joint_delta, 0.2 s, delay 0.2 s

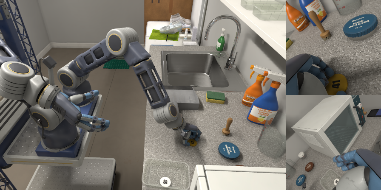R joints 19 -36 -31 140 45 34 19, 450 -296 343, 79 52 -32, 41 -84 -37, 81, tips 13 -10 103, 18 89 104, 3 90 105, -11 90 102. L joints -19 47 17 95 92 -36 -36, 773 -123 1, 19 -27 -94, -81 -58 0, 21, tips 14 -15 90, 14 -62 92, 5 -37 62, -8 -33 55. Torso joints 551. Camera 587 -703 702, -4 79 -61, 100 5 0

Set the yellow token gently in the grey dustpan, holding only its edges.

L500498500503500500501485t500496499i501505498m500500497r500500497
